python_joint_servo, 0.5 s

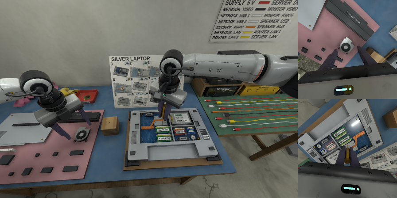R joints 94 24 -96 97 -86 85 111, 447 -67 928, 0 0 -100, 61 79 0, 17. L joints 95 68 -103 115 -92 81 -85, 403 318 890, 0 0 -100, 75 -67 0, 82. Torso joints 364. Base. Head 0 45. Camera 150 0 1335, 71 0 -71, 0 -100 0
right.servo_j([1.648, 0.413, -1.672, 1.692, -1.509, 1.492, 1.930])
right.gripper.move(0.017)
left.servo_j([1.653, 1.182, -1.802, 1.999, -1.609, 1.414, -1.482])
left.gripper.move(0.082)
torso.move(0.364)
base.move(0.000, 0.000, 0.000)
head.move(-0.001, 0.785)

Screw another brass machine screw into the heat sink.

right.servo_j([1.645, 0.409, -1.683, 1.686, -1.513, 1.485, 2.911])
right.gripper.move(0.000)
left.servo_j([1.653, 1.180, -1.802, 1.996, -1.608, 1.414, -1.483])
